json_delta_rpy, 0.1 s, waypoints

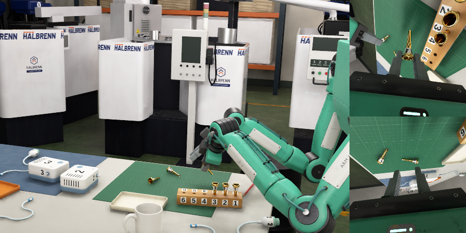R 627 -158 109, 69 4 -72, -5 100 1, 30. L 577 -4 133, 29 -59 -76, 1 79 -61, 23. Base. Camera 528 1440 647, 11 -97 -24, -99 -12 3

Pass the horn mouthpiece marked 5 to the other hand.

{"right": {"position": {"x": 8.8, "y": -9.2, "z": -4.2}, "rotation": {"roll": -0.2, "pitch": 0.3, "yaw": -5.8}}, "left": {"position": {"x": 0.0, "y": 4.5, "z": 0.2}, "rotation": {"roll": 3.3, "pitch": -4.5, "yaw": -1.6}, "grip": 0.00}, "base": {"forward": 0.3, "left": -0.5, "turn_left": 0.0}}
